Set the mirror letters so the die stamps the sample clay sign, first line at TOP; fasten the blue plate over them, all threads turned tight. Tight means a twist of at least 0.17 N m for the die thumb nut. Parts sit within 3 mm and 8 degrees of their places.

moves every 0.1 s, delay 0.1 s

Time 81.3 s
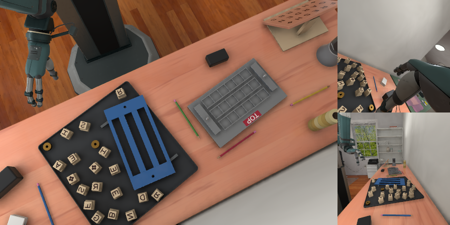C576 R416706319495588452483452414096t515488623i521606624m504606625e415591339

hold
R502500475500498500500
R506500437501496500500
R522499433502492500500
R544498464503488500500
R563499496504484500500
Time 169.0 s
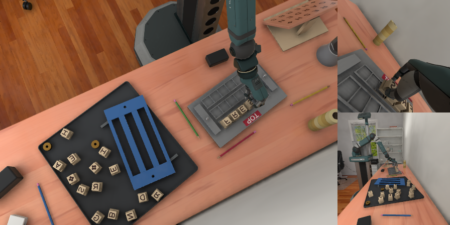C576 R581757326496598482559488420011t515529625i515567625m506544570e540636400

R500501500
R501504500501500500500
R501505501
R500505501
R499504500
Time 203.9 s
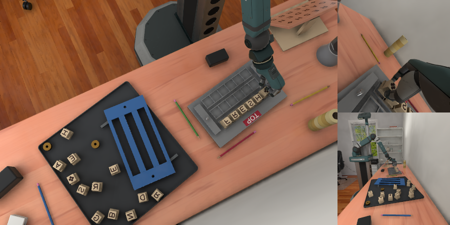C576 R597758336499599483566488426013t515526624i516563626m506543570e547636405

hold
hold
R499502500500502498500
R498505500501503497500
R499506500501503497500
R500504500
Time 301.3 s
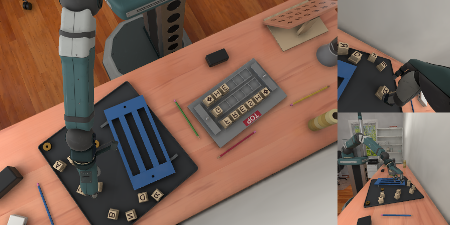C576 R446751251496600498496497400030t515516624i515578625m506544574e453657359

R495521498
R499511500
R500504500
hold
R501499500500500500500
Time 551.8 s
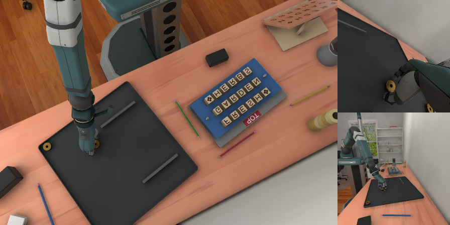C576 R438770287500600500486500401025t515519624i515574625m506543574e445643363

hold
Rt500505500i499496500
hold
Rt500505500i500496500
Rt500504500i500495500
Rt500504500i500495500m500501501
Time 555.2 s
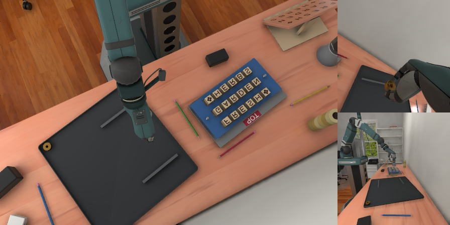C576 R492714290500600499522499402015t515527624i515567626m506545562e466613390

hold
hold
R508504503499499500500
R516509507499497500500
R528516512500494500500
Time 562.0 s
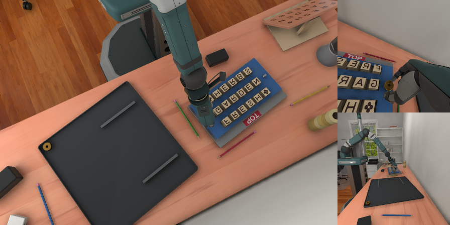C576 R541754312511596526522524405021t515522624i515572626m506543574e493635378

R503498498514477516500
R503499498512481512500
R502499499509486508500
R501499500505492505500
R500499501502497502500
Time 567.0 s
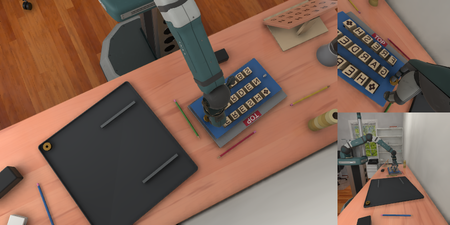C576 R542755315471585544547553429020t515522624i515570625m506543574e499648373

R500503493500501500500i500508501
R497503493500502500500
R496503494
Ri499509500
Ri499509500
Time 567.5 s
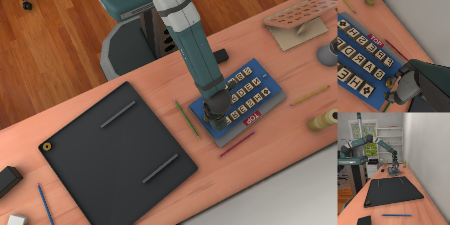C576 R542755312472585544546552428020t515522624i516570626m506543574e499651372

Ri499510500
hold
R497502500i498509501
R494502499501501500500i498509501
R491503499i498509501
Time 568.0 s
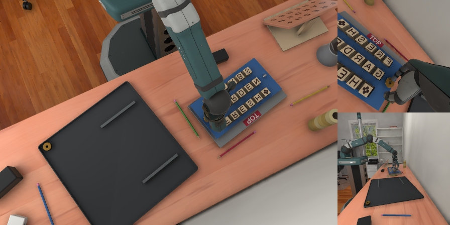C576 R542755312472585544546552428021t515522624i516571625m506543574e498651372

R489504501501502500500i498508501
R490504505
R492504508
R494504509
R496505511501499501500i500506501
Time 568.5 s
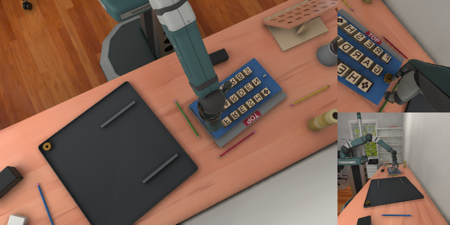C576 R538755312473585544545552427022t515522624i514574625m506543574e496648372

R500505511i500505501
R503505511501498501500
R505504509i500505501
R507504507501498501500
R508504504
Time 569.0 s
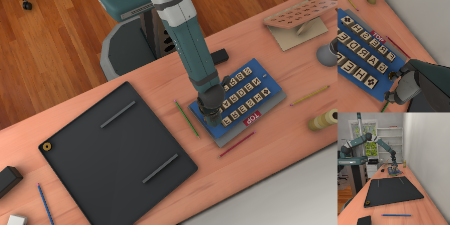C576 R538755316472585544546552428021t515522624i514573625m506543574e497645374

R508504501i501505501
R508504499501499501500i501505501
R507504497i501505501
R505504495
R503503493
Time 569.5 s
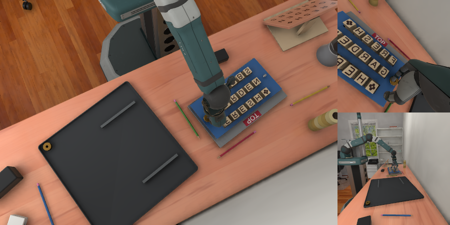C576 R542755316471585544547553429020t515522624i515571626m506543574e499648373

R500503492500501500500
R497503492i499508501
R494503494500502500500
R491503496i498509500
R490503499501502500500
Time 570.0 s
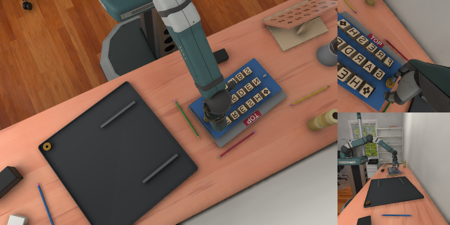C576 R542755312472585544546552428020t515522624i516570626m506543574e499651372

R489504502
R490504505
R491504507
R494504509i499505501
R496504511i499504501
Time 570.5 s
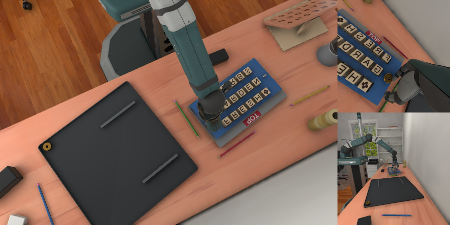C576 R538755312473585544545552427022t515522624i515574625m506543574e496648372

R500504511
R503504511501499501500i500504501
R505504509501498501500i500504501
R507504506501498501500i500504501
R508504504501498501500
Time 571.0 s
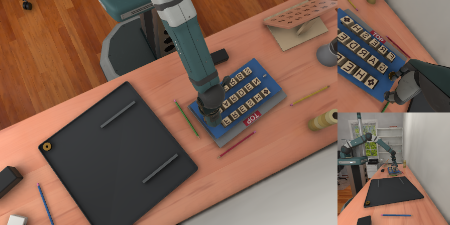C576 R538755316472585544546552428021t515522624i514573626m506543574e497646374

R508504502i500503500
R508504499i501504500
R507504496
R505503494
R503502493
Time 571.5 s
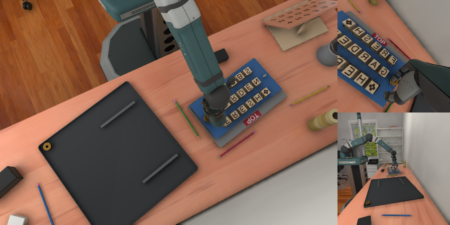C576 R542755316471585544547553429020t515522624i515570625m506543574e499649373

R500502493i500506501
R497502492500501500500
R496502494i499507501
hold
R498502500
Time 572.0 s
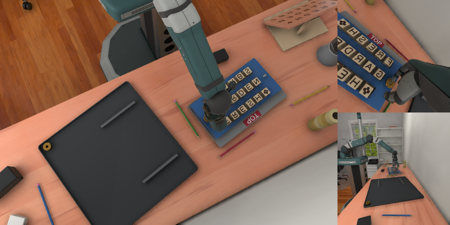C576 R542756312471585544546553429020t515522624i516571625m506543574e499651372

Ri498507501
hold
hold
hold
hold
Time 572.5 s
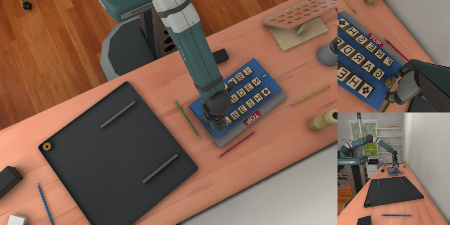C576 R542755312471585544547552429021t515522624i515572625m506543574e499651372

R495503499501501500500
R492504499501502500500
R490504500i498506501
R489504504501501500500
R490504507
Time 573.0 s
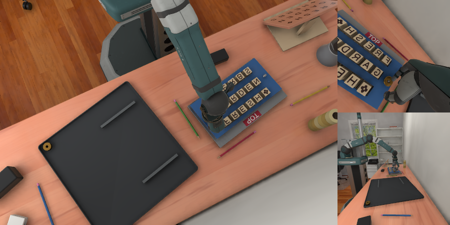C576 R540755311472585544545552428021t515522624i515572626m506543574e498651371

R492504509
R496505510i500505500
R498505510
R501504510501499501500i500505500
R504503510i500505501
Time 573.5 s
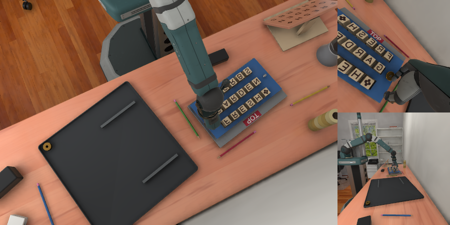C576 R537755314473585544545552427021t515522624i514572625m506543574e496647373

R506504508501498501500
R508504505
R508504502501498501500
R508504500
R507503498
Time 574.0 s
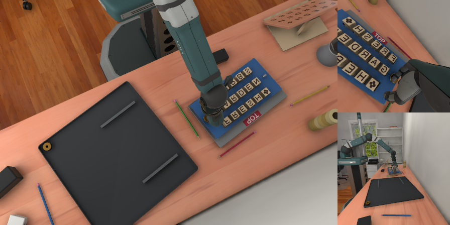C576 R540756316471585544547552429020t515522624i515571625m506543574e498647374

R506503496i500506501
R504503493500500500500i501507501
R502503492
R498503492500501500500
R496503493500502500500i499508501
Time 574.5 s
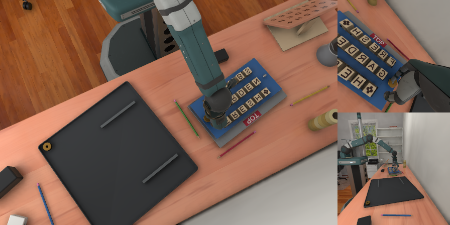C576 R542756314471585544547553429020t515522624i516570625m506543574e499651372

R493503495i498509500
R491503497501502500500
R489503500
R489503503
hold
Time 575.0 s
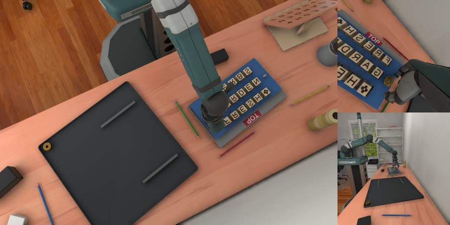C576 R540756311472585544545552428021t515522624i515573625m506543574e498651371

Ri499505501
hold
hold
R499504502498498499500t500498500i499507501
R500504503494494497500
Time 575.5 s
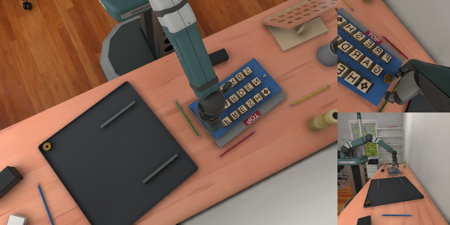C576 R538756312472585544545552428021t515522624i515573625m506543574e497650371

R502503503488488495500i499508501
R504503504482483493500
R505503504477480492500i500509501
R505503504474479492500
R505503504474481494500i500505500
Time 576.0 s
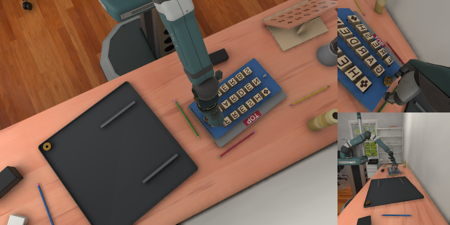C576 R540757312475595516565529430024t515520624i515575626m506543574e495640376

R504502504477484495500i500496499
R503505503484489497500i500494499
R502510502491494499500i500495499
R501513501
R500513501i500498500
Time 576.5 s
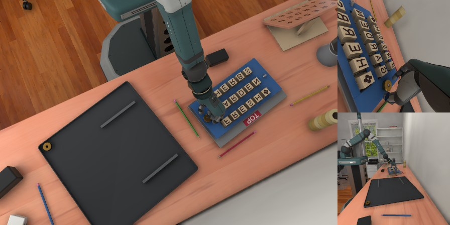C576 R542759312483596478582502443025t515520624i515576625m506543574e496636379

R499508500499500500500
hold
hold
R500503500t501504500i501496500
R501503500501501500500
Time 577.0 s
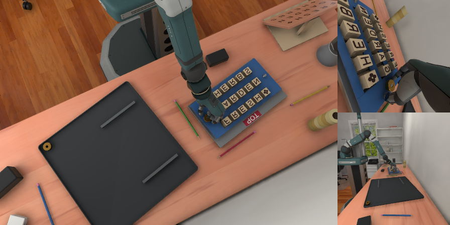C576 R542762312483596476583500444024t515520624i515574625m506543574e497638378

Ri500496500
R500503500t500504500i500496500
Ri500496500
R499503500501501500500t501504500i501495500
R498503499506509496500t501501500i501500500
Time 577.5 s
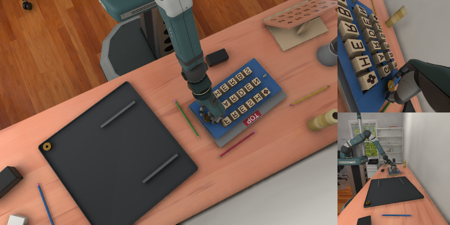C576 R543762311484596477582500443019t514523624i514571625m506543574e497638378

R497502498511517492500t502508498i502491498m500500499
R496503497513522489500t502518495i502482495m500500497
R496502497512523488500t503525492i503475492
R496502498511523488500t503523493i503478493m500500497
R495502498510523487500t503523493m500500497
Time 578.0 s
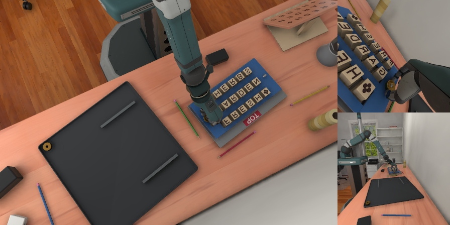C576 R542762311494600494564500423013t514527623i515567624m506543572e495638377

R495502499508523486500m500500497
R495502500507523485500i503478493m500500497
R495502500506523484500
R495503500505521485500i503477492m500500497
R496503501504514490500
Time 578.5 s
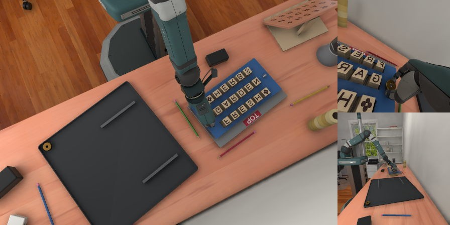C576 R542762311519598506530500404013t514528623i516567625m506543568e494638376

Rm500500497
hold
hold
R500502501t501512497i502488497
R501503500500500500500t499500500i500499500m500500501
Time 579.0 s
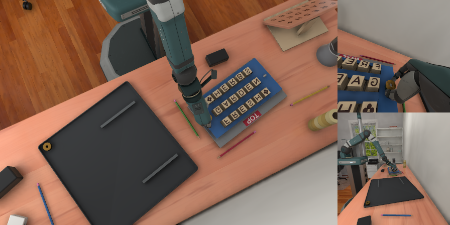C576 R541762311528596506518500402013t515527624i515567625m507543564e493638376

R501502500500498502500t500498500i500502500
R502502501499493505500t500497500i500504500
R503502501496483513500i500503500
R505502501493472520500
R505502502490466523500t498498500
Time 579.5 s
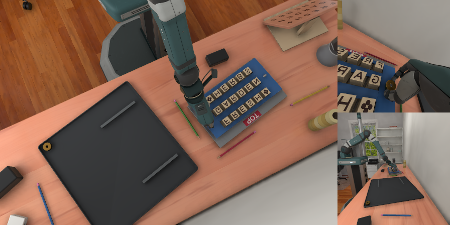C576 R542762311516599505534500406017t517525624i516570625m506544565e494638376

R504502503487465522500i500501500
R503502504486467519500t498499500
R503503504486471516500t498499500i500501500
R501503503491482510500
hold
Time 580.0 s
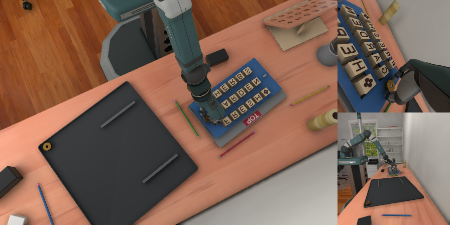C576 R542762311485597482578500438019t515523623i515571624m506544565e496638378

hold
Rt501500500
Rt501503501i500498501m500500509
R501502501500500500500
R501502501500499500500i500497501
R501502501t501505500i500495500
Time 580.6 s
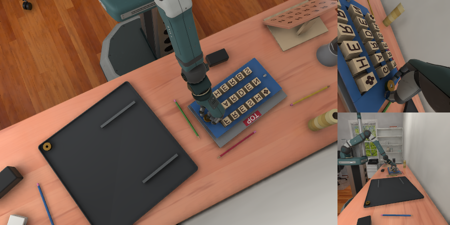C576 R542762311485597480580500440018t514524624i514571625m507543573e496638378

Rt501506500i501494500
Rt501501500i501493500
R500502501501501499500i501493500
R500502500505508496500i501492499
R498502499509515493500i501493499
